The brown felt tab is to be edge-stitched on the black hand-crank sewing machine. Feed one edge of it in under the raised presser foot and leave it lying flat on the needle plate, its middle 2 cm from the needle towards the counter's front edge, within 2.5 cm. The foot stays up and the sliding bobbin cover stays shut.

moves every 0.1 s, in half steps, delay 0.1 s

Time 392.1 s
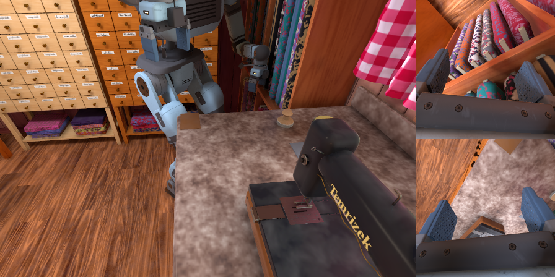C539 R476546390500600500563500577094e378478391 L565635525500600500564500577094e550608622

hold
R497502499
R492508497498504501500
R484520492497510503500
R473532487497516503500e480536499
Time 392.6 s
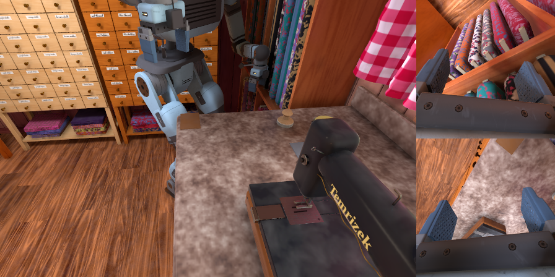C539 R474548389499600499566502575094e377479392 L565635525500600500564500577094e550608622

R466546486496520506500e472556496
R460560486492524508500e471562497
R457572490490528508500e473572498
R462580496490530508500e475584497
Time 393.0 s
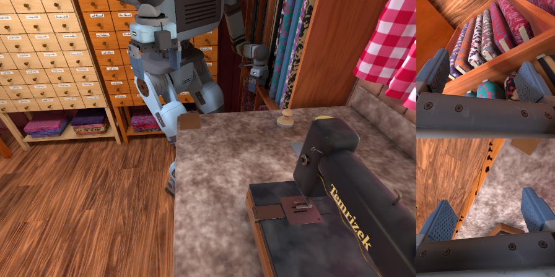C539 R466558386494600495577507564094e372489391 L565635525500600500564500577094e550608622

R467588505490530506500e478598498
R476594514487530505500e490608497
R489594526484530504500e502612495
R504592537484528502500e515618494
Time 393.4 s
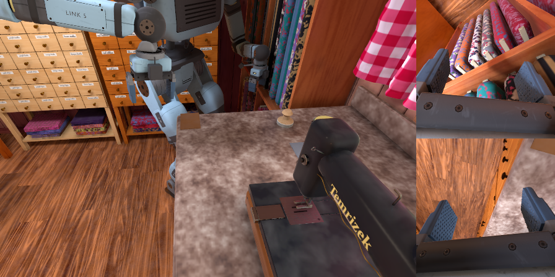C539 R460578388488599489589516543094e368510391 L565635525500600500564500577094e550608622

R519584546483524501500e521618493
R535574553481520495500e538614493
R543562558481518491500e547602494
R550550559482514488500e554594495
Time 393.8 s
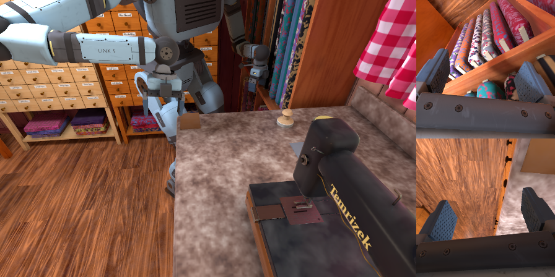C539 R465596399487597478595518525094e373535389 L565635525500600500564500577094e550608622

R553538560481512486500e559586495
R552526559482510483500e562574498
R551516555484508483500e559558495
R546510548487506484500e554546495
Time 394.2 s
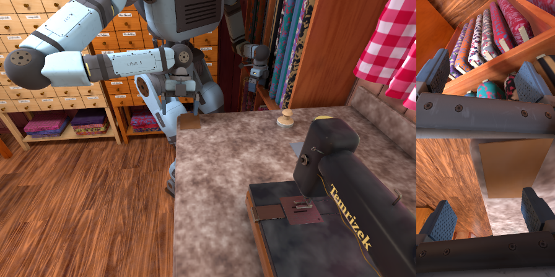C539 R478604413497593464599509513094e389557388 L565635525500600500564500577094e550608622

R536506539489504485500e545536499
R525502529493504488500e534524499
R517500519495502493500e524514496
R508500510498500496500e511508500
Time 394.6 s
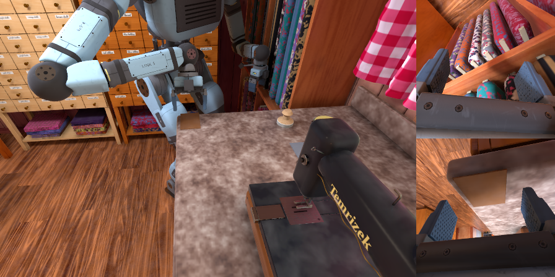C539 R484604420503591458600501510094e396563388 L565635525500600500564500577094e550609622

Re501502502
hold
hold
hold
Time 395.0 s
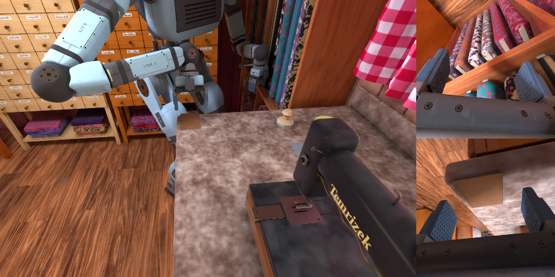C539 R484604421504591458600500510094e397564388 L565635525500600500564500577094e550609622

R498508486
R498516473500500500494
R495520467
R496520469500500500486
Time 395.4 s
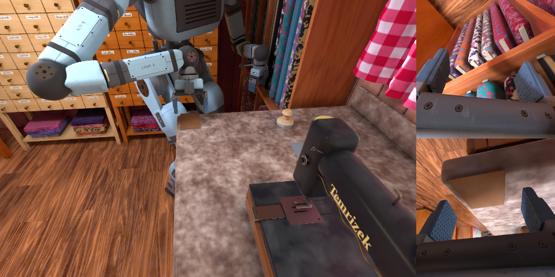C539 R484607416504591458600500510094e394561387 L565635525500600500564500577094e550609622

R497518477
R500516485
R501512491
R500506494500500500487
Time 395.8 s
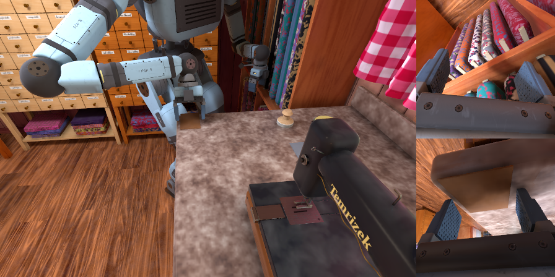C539 R484610412504591458600500510080e392560387 L565635525500600500564500577094e550609622

R500504494
R501504491
R503504490
R503504490500500500490
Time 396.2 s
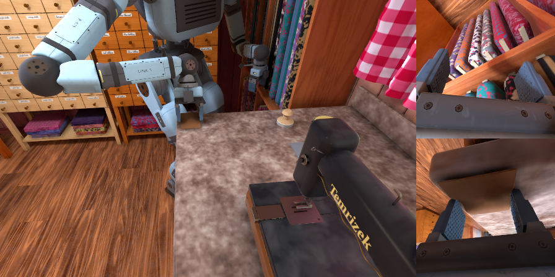C539 R484610411504591458600500510067e392559387 L565635525500600500564500577094e550609622

R501504493498500501490
R500504496497500499490
R500504496500500500490
R501504497500500500490
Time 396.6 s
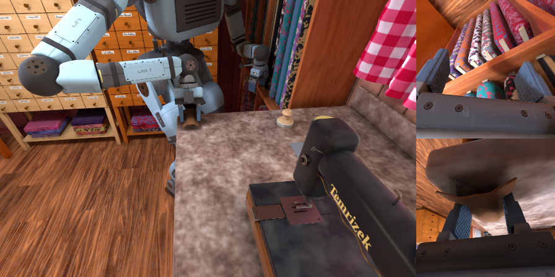C539 R484610411504591458600500510047e392559387 L565635525500600500564500577094e550609622

R501504497498500501490
R499504498500500500490
R499504498500500500490
R497504499500500500490
